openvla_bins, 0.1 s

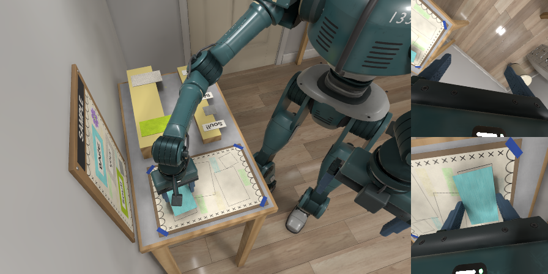R -76 159 740, 2 61 79, -92 32 -22, 65. L 270 128 474, 2 61 80, 74 52 -42, 110. Base. Camera 728, -2 -60 -80

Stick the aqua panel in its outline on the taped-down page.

128 129 130 128 129 129 130 128 128 128 128 128 128 255 128 128 128
